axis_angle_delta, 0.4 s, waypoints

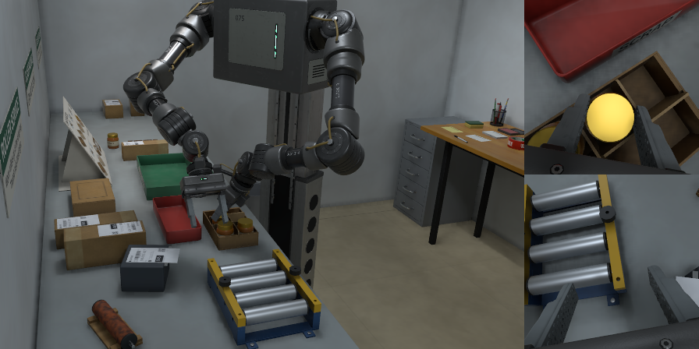R 526 171 975, 33 55 -77, 86 -51 0, 74. L 311 20 874, 11 -51 -85, -98 -21 0, 46. Base. Camera 1436 1001 1570, -75 -55 -35, -60 80 4

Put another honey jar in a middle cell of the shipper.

right position: 0.0 0.0 0.0
left position: 0.0 0.0 -0.3; rotation: 0.59 -0.53 0.61 0.1; gripper: 3.7
base: 0.0 0.0 0.0
